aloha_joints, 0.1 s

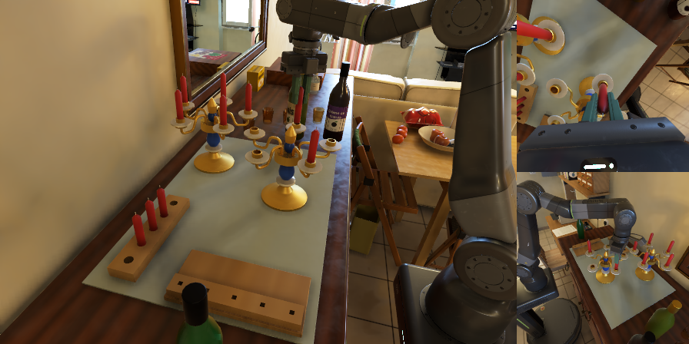R joints 31 31 56 2 94 24, 494 -330 258, 0 4 -100, -82 -58 -2, 17. Torso joints 513. Base. Camera 408 521 563, 18 -82 -54, -97 -25 4
[0.542, 0.550, 0.972, 0.032, 1.637, 0.417, 0.16, 0.513, 0.000, 0.000, 0.000]

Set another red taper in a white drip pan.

[0.541, 0.550, 0.985, 0.032, 1.623, 0.418, 0.12, 0.513, 0.000, 0.000, 0.000]
